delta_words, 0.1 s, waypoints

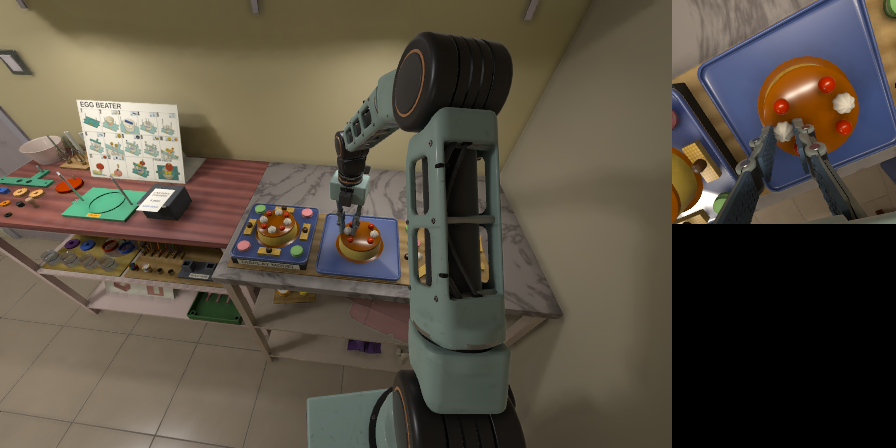R 38 604 562, 0 100 -1, 95 -1 -30, 25. Base. Camera 695, 0 72 69, 100 0 0

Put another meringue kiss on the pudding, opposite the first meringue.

R down 4 away 1 tipaway 0 open 10 B500500501
